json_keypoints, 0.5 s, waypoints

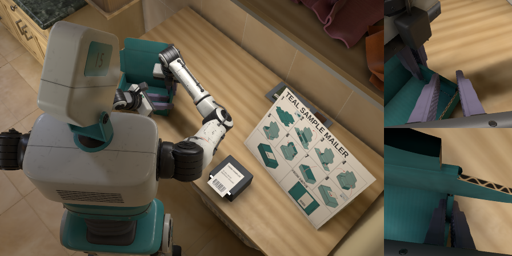R 540 -155 34, 11 -1 -99, -12 -99 0, 9. L 458 -144 74, 41 -64 -65, -84 -55 0, 30. Base. Camera -417 -262 1430, 49 1 -87, 6 -100 2
{"right": {"points": [527.5, -153.2, 153.1, 541.9, -140.1, 33.8, 538.5, -169.0, 33.8]}, "left": {"points": [407.9, -67.6, 152.1, 436.7, -158.0, 74.5, 478.7, -130.5, 74.3]}, "base": [0.0, 0.0, 0.000]}

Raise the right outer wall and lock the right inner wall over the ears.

{"right": {"points": [527.3, -153.9, 147.0, 541.5, -141.7, 27.7, 538.5, -168.8, 27.7]}, "left": {"points": [411.9, -68.3, 168.7, 441.8, -155.5, 88.6, 480.1, -130.6, 88.8]}}
